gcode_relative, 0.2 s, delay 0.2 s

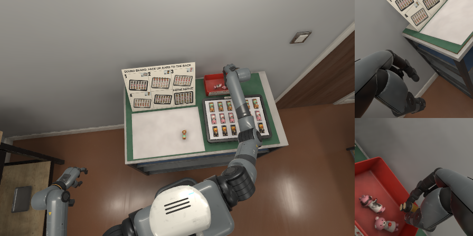R 649 -580 1004, 4 -16 -99, 100 -3 5, 6, tips 16 30 123, 25 60 125, 6 45 64, -13 42 57. L 387 401 1065, -1 -1 -100, -83 56 0, 19, tips 17 -22 124, 26 -71 125, 6 -43 75, -13 -41 67. Base. Camera 129 -20 2093, 33 -13 -93, -39 -92 -1

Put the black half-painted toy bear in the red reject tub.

T1 G91 G1 X-0.2 Y-1.2 Z-1.1 A0.1 B-0.1 C0.0 S0.0
T2 G91 G1 X0.0 Y0.0 Z0.0 A0.0 B0.0 C0.0 S19.4
